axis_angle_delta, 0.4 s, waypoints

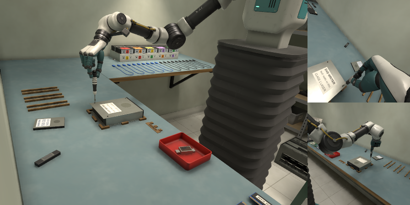R 552 -402 961, 8 12 -99, 94 32 12, 2, tips 22 36 125, 15 62 125, 6 43 66, -9 41 58, -20 38 54. Base. Camera 968 363 1226, -65 -65 -40, -73 67 9

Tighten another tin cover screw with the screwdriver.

position: -0.4 0.5 -0.1; rotation: 0.00 0.00 -1.00 40.3; gripper: 0.0; thumb: -0.1 1.2 -0.4; index: 0.2 -1.2 -0.4; middle: 0.0 0.0 0.1; ring: 0.0 0.0 0.0; little: -0.1 0.1 0.0
base: 0.0 0.0 -0.1
